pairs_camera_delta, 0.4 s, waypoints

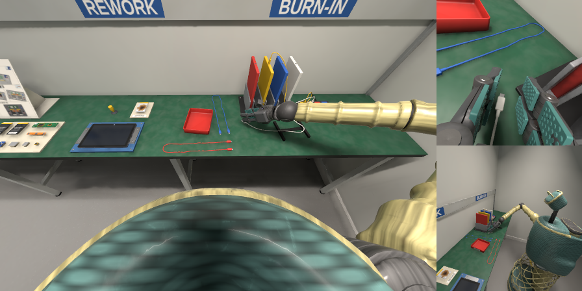R 157 -165 802, -60 -9 80, 67 -61 43, 32. Base. Camera 608, 0 -58 -81

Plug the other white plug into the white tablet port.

position x=-2 y=+15 z=+17 grip=-13 | base forward=+0 left=+0 turn_left=+0.0
